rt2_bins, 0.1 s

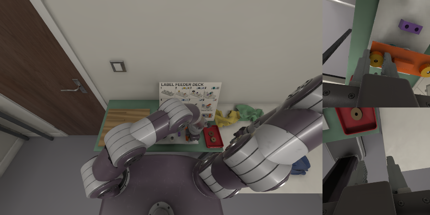R 224 -405 1045, 1 0 -100, 1 -100 0, 39. L 303 -189 928, 0 0 -100, 100 8 0, 24. Base. Head 0 55. Camera 13 -2 1685, 57 0 -82, 0 -100 0

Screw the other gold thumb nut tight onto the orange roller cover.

0 128 128 128 128 128 128 150 128 128 128 128 128 86 254 128 128 128 128 128
